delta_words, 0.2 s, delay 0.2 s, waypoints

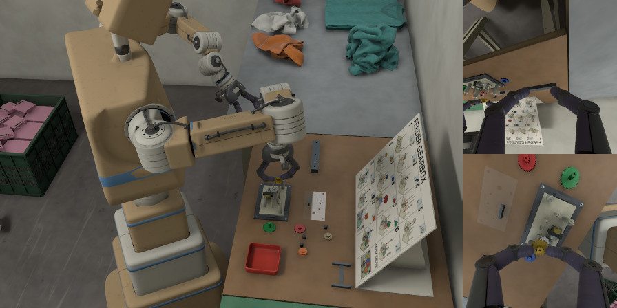R 65 1127 1140, 0 100 0, -98 0 -18, 16, tips 0 -17 130, 0 16 131. L 12 1088 1396, 58 76 -28, 43 0 90, 35, tips 0 26 146, 0 -25 147. Base. Camera 1196, -4 66 75, 100 7 0

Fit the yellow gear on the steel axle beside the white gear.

R down 11 away 3 tipaway 0 close 15t500507496i500488494 L right 0 tipaway 0 close 1t500500500i500500500 B501500501
